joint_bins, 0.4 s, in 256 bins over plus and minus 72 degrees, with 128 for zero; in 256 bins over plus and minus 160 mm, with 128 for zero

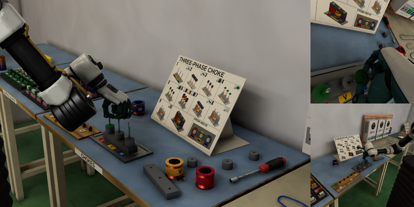R joints -10 36 107 0 -108 108, 288 -498 103, 0 0 -100, -26 -97 0, 15, tips 17 25 106, 18 67 108, 6 44 66, -10 41 60, -22 40 54. Torso joints 447. Base. Camera -1042 -489 663, 93 -10 -35, -11 -99 -1

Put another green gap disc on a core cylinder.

129 124 123 124 133 127 32 128 128 128 128 128 128 128 128 128 128 128 128 128 128 128 128 128 128 128
